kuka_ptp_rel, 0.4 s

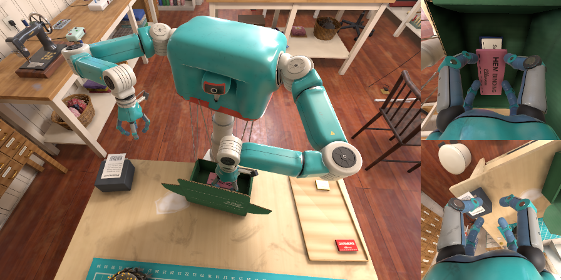R joints 76 56 -57 122 86 -98 35, 403 -186 1123, 17 0 -98, 69 71 12, 43, tips 0 -28 123, 28 0 123, 0 28 123, -28 0 123. L joints 63 50 -65 117 -102 91 134, 381 180 992, -1 0 -100, 55 84 -1, 62, tips 0 38 122, 37 0 123, 0 -38 122, -39 0 122. Torso joints 544. Base. Camera 674 273 1683, -52 -27 -81, -44 90 -2

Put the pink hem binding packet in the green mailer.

R: GRIP(42.7)
L: PTP_REL {A1 -2.43, A2 -2.23, A3 -2.48, A4 -2.65, A5 -4.00, A6 -2.20, A7 -0.65}
L: GRIP(47.3)
